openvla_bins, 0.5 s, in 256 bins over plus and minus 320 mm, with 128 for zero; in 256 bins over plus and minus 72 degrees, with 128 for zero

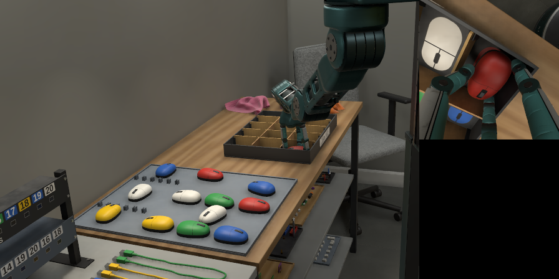R 306 30 1881, 17 91 37, -40 40 -82, 66, tips 0 -34 160, 40 23 164, -38 22 164. Base. Camera 701, -7 -94 -32

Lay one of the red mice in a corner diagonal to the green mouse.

128 129 128 128 128 128 87 128 125 128 128 128 128 129 128 128 128 128 128
